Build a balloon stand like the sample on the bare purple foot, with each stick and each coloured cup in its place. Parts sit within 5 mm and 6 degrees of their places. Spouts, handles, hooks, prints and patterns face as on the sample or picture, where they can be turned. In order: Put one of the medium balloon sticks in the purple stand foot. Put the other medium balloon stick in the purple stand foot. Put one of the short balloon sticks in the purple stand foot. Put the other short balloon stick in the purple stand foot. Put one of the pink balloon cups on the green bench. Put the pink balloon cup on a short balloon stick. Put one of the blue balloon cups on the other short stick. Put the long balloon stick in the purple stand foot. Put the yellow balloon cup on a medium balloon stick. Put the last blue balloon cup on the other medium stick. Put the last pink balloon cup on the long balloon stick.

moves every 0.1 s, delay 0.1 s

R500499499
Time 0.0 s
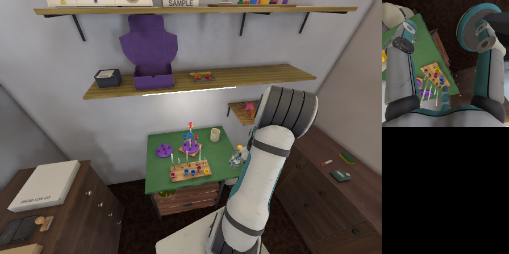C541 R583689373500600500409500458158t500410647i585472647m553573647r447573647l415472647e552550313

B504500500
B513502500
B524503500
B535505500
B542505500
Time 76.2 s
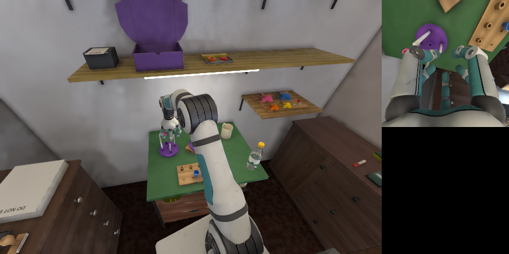C541 R471671415500600501453500412048t500468647i531490647m519526646r481526646l470490647e507565332

R532520462499518500500
R532522464499518500500
R533523465500518500500
R533524466500517499500
R532525467499516499500
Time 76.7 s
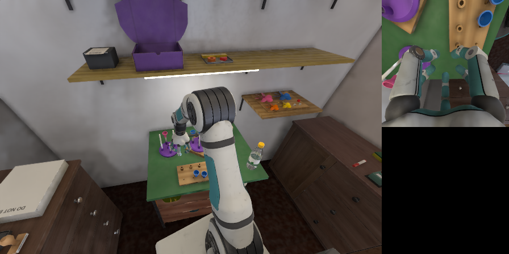C541 R489683395500600501426500432048t500468647i531490647m519526646r481526646l470490647e515555322

R532525468499515500500
R532525469500514500500
R529522471500511500500
R524519475500508500500
R519516481500506500500
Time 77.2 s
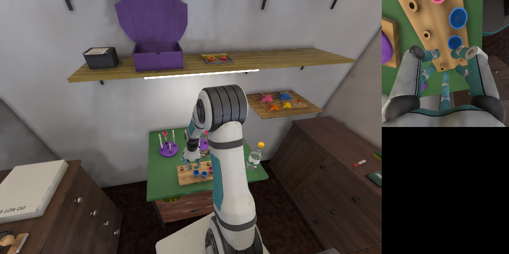C541 R505696379500600500412500453048t500468647i531490647m519526646r481526646l470490647e520552320

R516512485500504500500
R511507490500502499500
R506504494500501499500
hold
R501500499
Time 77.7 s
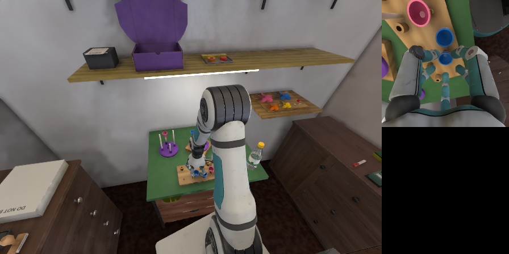C541 R511702373500600500409500458048t500468647i531490647m519526646r481526646l470490647e522552320

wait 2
R501503499
R501507499
R501511500
R501512500
R501510499
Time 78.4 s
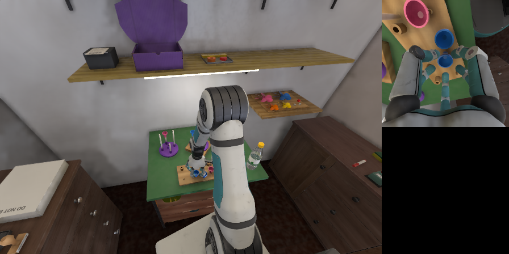C541 R511705373500600500409500458048t500468647i531490647m519526646r481526646l470490647e522554323

R501506499
hold
hold
hold
Rt500504500i497501500m498498500r501498501l503501500
Rt500506500i495501500m497496500r502497501l505501500
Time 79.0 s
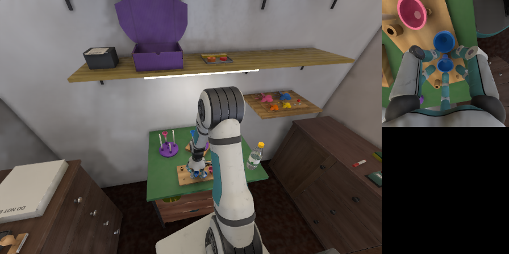C541 R511708373500600500409500458048t500468647i531490647m519526646r481526646l470490647e521556325

Rr502496500
Rt500505500i495502500m497496500r503495500l505501500
Ri495502500m497496500r503495500l505502500
Rt500501500i499501500m499499500r501499500l501501500
Rt500506497i493502497m496494497r505494496l507503497
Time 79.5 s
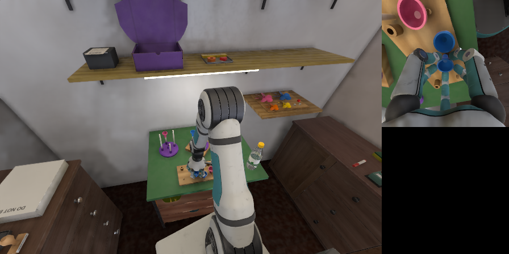C541 R511708373500600500409500458036t500475647i525492647m516521647r484522647l476492647e521556325

Rt500511494i488504493m492490493r508489492l513504493
R500497500t500512494i486505492m491488492r509487492l515505492
R500492500t500510495i489504494m493490494r507488494l512504494
R501486499t500508496i492503496m495492496r505491495l510503495
R501481499t500508497r505490496
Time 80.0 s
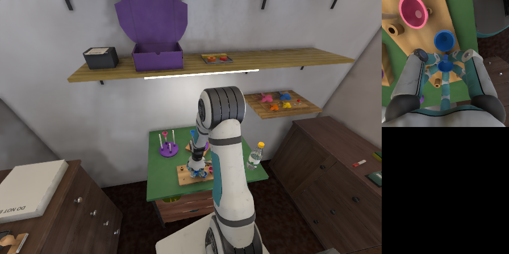C541 R511707373500600500409500458031t500478646i521493645m513519645r486520645l478493646e521555324

R499481501
R497486503
R491488509500499500500
R484486517500497500500
R477483523500495500500
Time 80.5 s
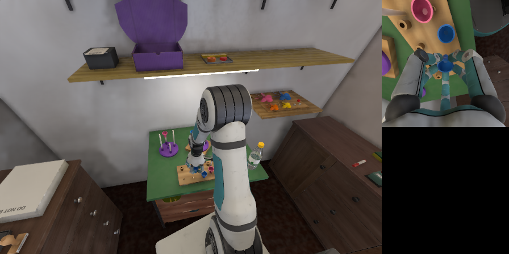C541 R509698375500600500409501457031t500477646i521493645m513519645r486520646l478493646e522552319

R471480528500493501500t500508496r504489495
R468478531500491501500
R467477532500490500500
R466476532500490500500
R466477531500491500500
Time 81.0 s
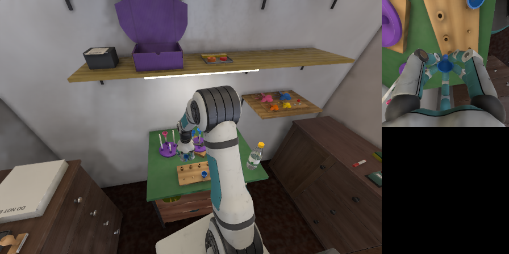C541 R493687391500600500416500445031t500477646i521493645m513519645r486520646l478493646e516554321

R465480532500492501500
R465487534500492501500
R467493533500494500500
R469497530t500510496i491504496m495491496r505488494l512504494
R475499525501499501500t500509495i492504496l511504494
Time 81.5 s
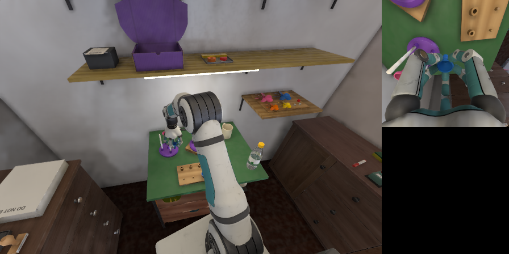C541 R473679409501600499426500433031t500477646i521493645m513519645r486520646l478493646e508563330

R481500520t500508496i493503497m496492497r504489495l510503495
R487501514m496492496
R492503508
R497503504i492503496
R500502501
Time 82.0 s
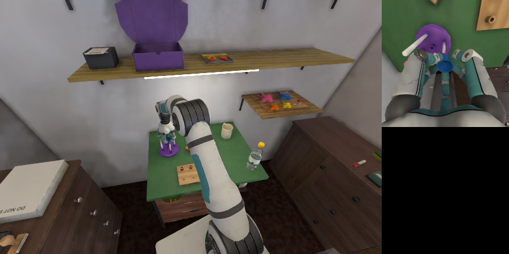C541 R463680419500600500426500432031t500477646i522493645m514519645r486520646l478493646e503572336

R502502500
hold
hold
R501499499
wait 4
R502499500
R504500500
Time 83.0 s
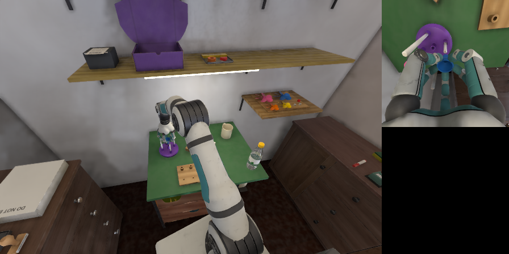C541 R463681420500600500426500432031t500477646i521493645m514519645r485520646l478493646e502573337

R505502500
R506502500
R506502500
R504503500
R502504499
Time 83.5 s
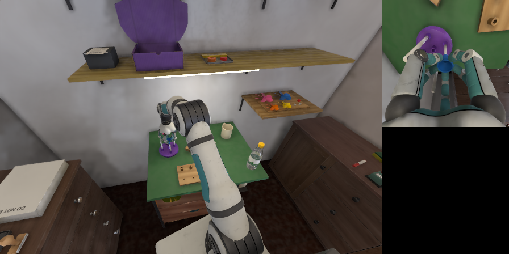C541 R465682420500600500426500432031t500477646i521493645m514519645r485520646l478493646e503573337

R502504499
R501504500
R501505500
R501507499t500510495i491503496m496490495r505487493l512505494
R501499500t500512494i489504494m495488494r506485492l514506492
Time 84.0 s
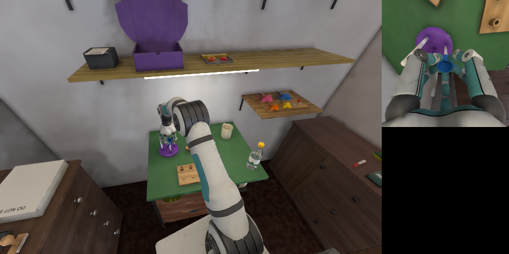C541 R465684420500600500426500432031t500477646i521493645m513519645r485520646l478493646e503574338

R501497499i488504494m494488494r507485492l515506492
hold
Ri488505494
hold
hold
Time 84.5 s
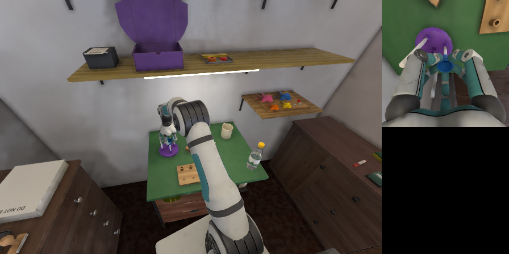C541 R465685420500600500426500432030t500477646i521493645m514518645r486519645l478493645e503574338

R501499499
R501501499
R501503500t500511495i491504496m495490496r505487494l513504494
R501505500t500509496i493503497m497493497r503489495l510503495
R502507499t500510495i491504496m495491496r504488494l512504494
R502508499t500511494i489504495m494489494r505486493l513505493
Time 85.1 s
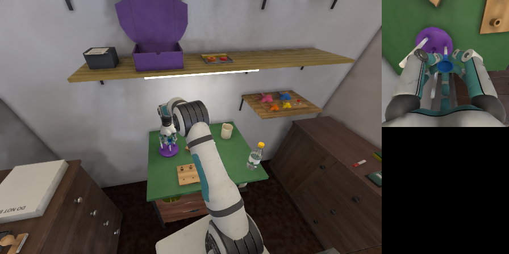C541 R465685420500600500426500432030t500477646i521493645m514518645r486519645l478493645e503574338

R501508499t500513494i488505494m493488493r506485492l515505492
R501507499
hold
hold
hold
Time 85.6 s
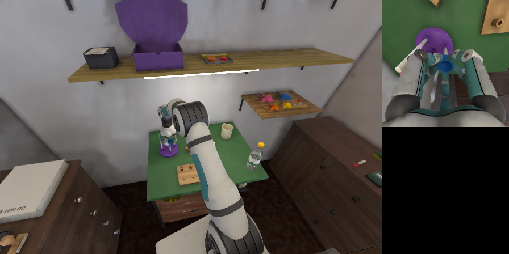C541 R465687420500600500426500432030t500478646i521493645m513518645r486519645l478493645e502575339

Rt500506497i494503497m497494497r503492496l508503496
R502501498t500500499i499500500m500499500r500499500l501500500
R502500498t500499500i501500500m500501500r500501500l499500500
Ri501500500m501501500
R501499499t500499500r499500500l500500499
R501497499i501500500m501501500r499500500l499500500
R501493499t500495500i505499500m503504500r497503500l496499500
R502489499t500493500i508498500m504505501r495506500l493498500
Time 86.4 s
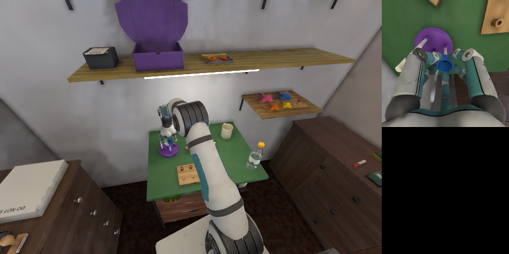C541 R465687420500600500426500432035t500475646i523492645m515520645r484521646l476492646e503575339

R503487498i507498501r496505500
R506486497t500497500i504499501r498503501l497499501
R515485495r500500501
R525483491l500500501
R534478487
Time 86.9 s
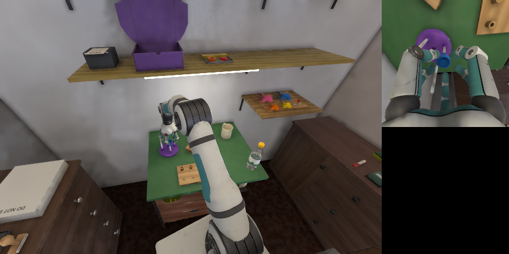C541 R468681419500600500426500432048t500468646i530490646m518525646r480526646l470490646e505570336

R541475484r501500500
R544474483m501501501
R545474483
R546475482
R546475482
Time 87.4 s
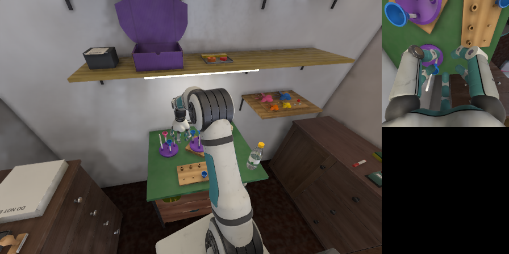C541 R489668411499600501426500432048t500468646i530490646m519526647r481526647l470490647e516556325

R546475481
R546476481
R547479481
R547482481
R544488482
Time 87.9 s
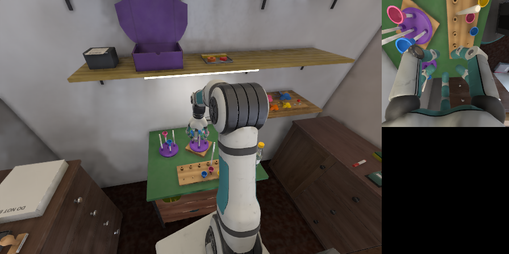C541 R514655401499600501426500432048t500468646i530490646m519526647r481526647l470490647e527546310

R540494484
R534499488
R527501491
R518502494
R510501496
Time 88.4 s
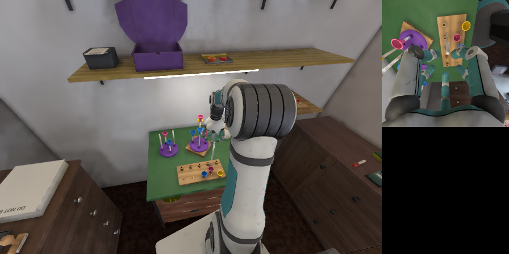C541 R534652394499600500426500432048t500468646i530490646m519526647r481526647l470490647e533543303

R505501497
hold
hold
hold
R500503499t500503501i498501501m497497500r502497500l504501500
R500508499t500506501i494502501m495494500r504494500l507502500
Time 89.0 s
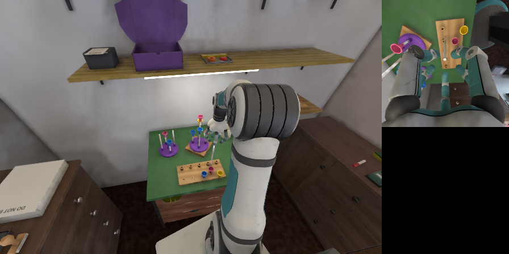C541 R537653393500600500426500432048t500468646i530490646m519526647r481526647l470490647e533543302

R501514499t500509500i491503500m493491500r506492500l510503500
R501518500t500506500i494502500m496495500r503495500l505502500
R501521499t500506499i494502499m497495499r503495499l506502499
R500521499t500503499i495501498m497496498r503496498l504502498
R500518499t500507497i490503495m494491495r506492495l510503495
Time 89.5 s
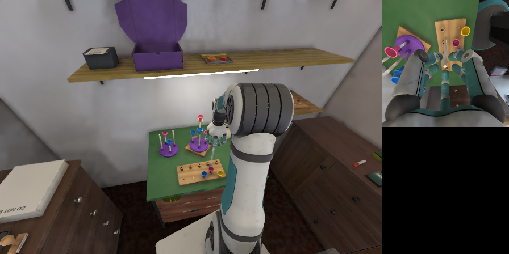C541 R537661393500600500426500432030t500477647i522493647m513519647r486519647l478493647e534545306

R501514499t500501500i499500500m500499500r500501500l501500500
R501510499t500504498i496502498m497496498r503496498l505501498
R501506499t500506497i492503496m495493496r505493496l508503496
R500502499t500498501i503499502m501502502r498503502l497499502
Rt500501500i499500500m499499499r500499500l501501500
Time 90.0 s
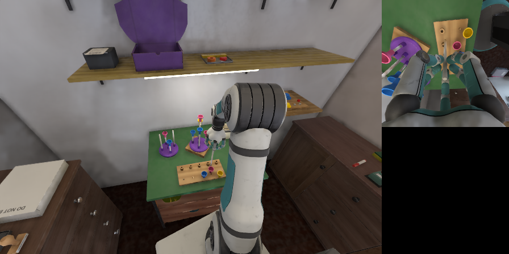C541 R537669393500600500426500432016t500483644i515495644m509512644r491513644l486495644e534546310

Rt500495503i506498504m504506504r496505504l493498504
Rm503504502
Rt500498501i502499502m502502502l498499502
R501500499t500504501i497501501m498497501r502498501l503501501
Ri496501500r503497500
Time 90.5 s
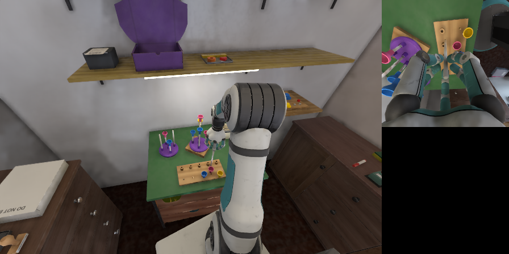C541 R537669393500600500426500432023t500480646i518494646m511515646r488516646l482494646e534546310

Rt500505500i495502500m497496500r503496500l505502500
Rt500506500i495502500m496495500r503496500l505502500
Rt500505500i495502500r503496500l505502500
Rt500505500i495502500m496495500r503496500l506502500
Rt500506499i494502499m496494500r503495499l506502499
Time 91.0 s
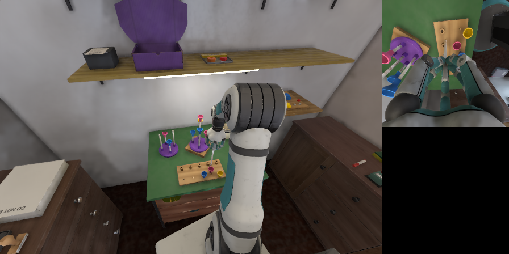C541 R537669393500600500426500432009t500488647i513496647m507510647r492511647l488496647e534546311

Rt500506499i493502500m499498499r504495499l502500499
Rt500501499i492502501r501498499
Rt500505497i494502496m494492494r504494496l508502495
R500496499t500508495i489503491m491488492r507490493l514504493
R500490499t500509495i488504489m491487492r508489492l515505492
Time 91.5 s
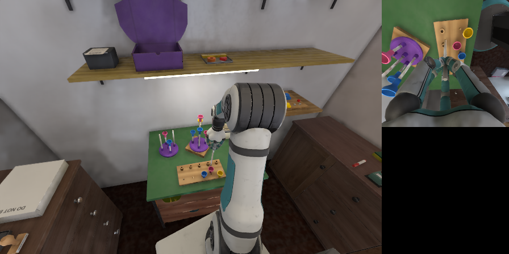C541 R537669393500600500426500432006t500490647i509497650m507509648r493510648l489496648e534546310

R501483499m491489493l513505493
R501480499m491489492l513505492
R498484500t500509495i488505492
R494489503m490489491
R486492506
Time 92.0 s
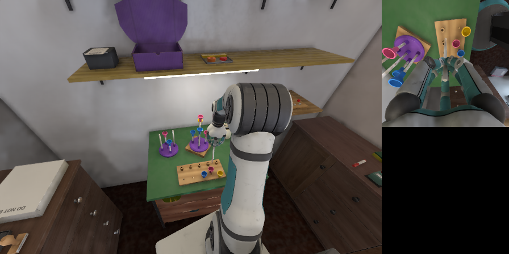C541 R537662393500600500426500432004t500490647i509497647m506508648r494509647l490497648e533545307

R478492510i487505492l514505492
R468491516i487505491m490488491r508489492
R461491520t500510494l514505491
R458492522
R458494524
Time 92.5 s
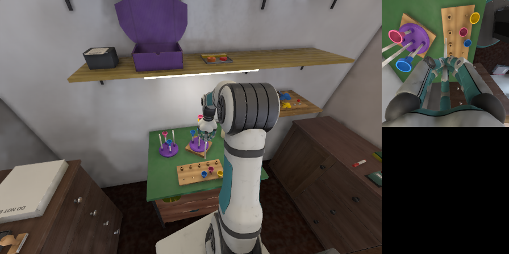C541 R522657400500600500426500432004t500490647i509497647m506508648r493509647l490497648e529546311

R458496526
R458498527
R459500528
R460502528
R459503527
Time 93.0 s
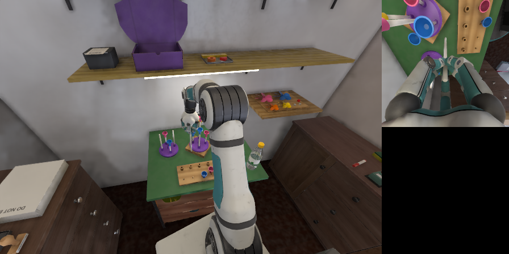C541 R499656415500600500426500432004t500491647i509497647m506508648r493509647l490497647e521554323

R458503525
R456501520
R456499516
R460497512
R465496508
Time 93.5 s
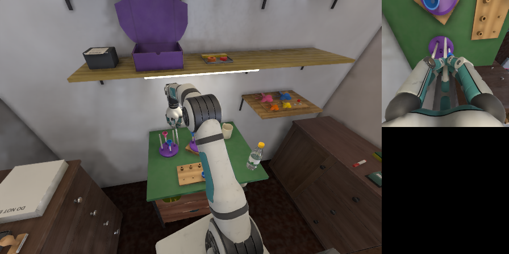C541 R475657427500600500426500432004t500491647i509497647m506508648r493509647l490497647e509568335

R472496505
R479497502
R487500501
R493502500
R498503500
